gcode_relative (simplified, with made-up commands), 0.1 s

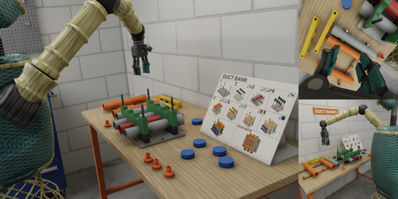R 756 146 268, -1 0 -100, -98 -21 1, 53. Base. Camera 38 -1326 526, 44 86 -25, 87 -47 -10

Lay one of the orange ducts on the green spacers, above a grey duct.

M100 (base) 8.0 0.1 2.5
